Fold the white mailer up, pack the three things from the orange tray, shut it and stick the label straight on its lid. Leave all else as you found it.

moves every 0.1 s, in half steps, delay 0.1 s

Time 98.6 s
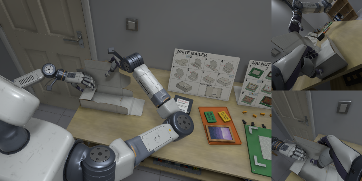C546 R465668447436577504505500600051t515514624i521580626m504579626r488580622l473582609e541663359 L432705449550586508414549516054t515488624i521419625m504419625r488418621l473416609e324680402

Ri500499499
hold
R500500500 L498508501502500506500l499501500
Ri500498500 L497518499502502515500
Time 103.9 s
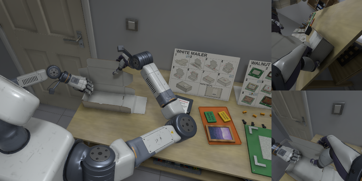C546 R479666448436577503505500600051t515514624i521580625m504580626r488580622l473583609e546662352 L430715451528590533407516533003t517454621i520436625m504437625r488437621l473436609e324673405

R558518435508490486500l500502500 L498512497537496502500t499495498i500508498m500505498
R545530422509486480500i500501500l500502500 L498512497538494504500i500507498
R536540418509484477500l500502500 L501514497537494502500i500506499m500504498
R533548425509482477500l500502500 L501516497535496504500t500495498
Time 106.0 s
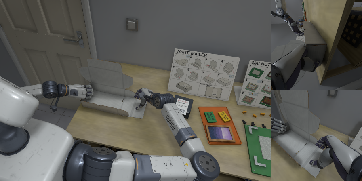C546 R503704425450586509496487599060t515509624i521585626m504584625r488585622l473587609e556667319 L430715450527563573405503532003t516456622i522437625m504437625r488437621l472436609e318679398

hold
R500502504
R502504511t500503501i500497500m500497500r500497500l500497500
R506516536499506506500t500506500i500498500m500498500 L494538506509498504500
R513530565499512510500t500503500i500497500m500498500 L494536509500498504500
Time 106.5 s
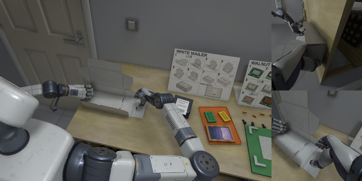C546 R503705426450586509496487599058t515510625i521583626m504583626r488583622l473585609e555667320 L430715450527563573405503532003t516456622i522437625m504437625r488437621l472436609e318679398

R518540584499516513500t500505500m500498500 L495534510497500507500
R517538579500516512500t500499500m500499500 L495528508495500508500
R511524550 L493524504500500504500
R504512521
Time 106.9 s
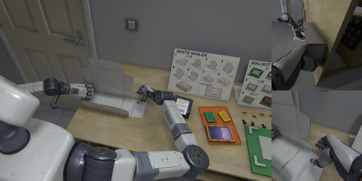C546 R506711440444581514507488599052t515514624i521581626m504581626r488582622l473584609e551674329 L430716450525570567405502532003t515455622i522437625m504437625r488437621l472436609e319676400

R500502504500502500500
hold
hold
hold
hold
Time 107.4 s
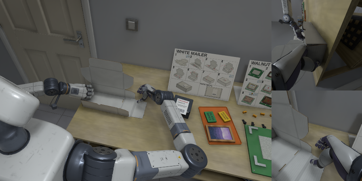C546 R506712442444581515508488599054t515513624i521581626m504581626r488582622l473584609e550676330 L430716450525569568405503532003t515455622i522437625m504437625r488437621l472436609e319677400

hold
R500502500
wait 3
R474508504e499500506 L495526503
R452512502502500499500e496502509 L495528503
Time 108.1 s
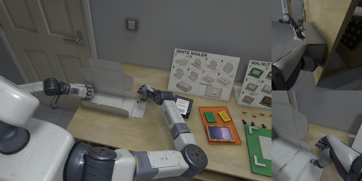C546 R505712441444581515508488599054t515513624i521581626m504581626r488582622l473584609e550675330 L430716450525569568405503532003t515455622i522437625m504437625r488437621l472436609e319677400

R442512487501502490500
R451506467500508478500
R455504455502514470500 L493528504
R449504454503516467500
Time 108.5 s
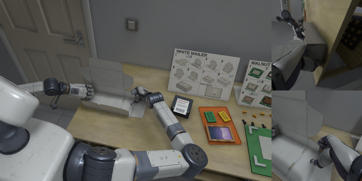C546 R496714436455587518511485598054t515513624i520582626m504581626r488582622l473584609e551675329 L430716450525569568405503532003t515455622i522437625m504437625r488437621l472436609e319677400

R444502464505520466500
R438502478504522465500
R436504493503524467500
R439504505503524467500
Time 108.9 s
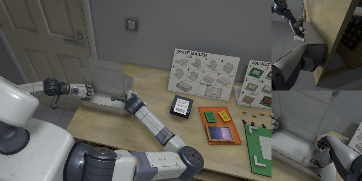C546 R486714431478594526521478595054t515513624i520583626m504581626r488582622l473584609e546682333 L430716450525569568405503532003t515455622i522437625m504437625r488437621l472436609e319677400

R441504516502526470500i501497499
R445504525502526470500
R454504536503524479500
R464504540504518488500i501500500e444520562
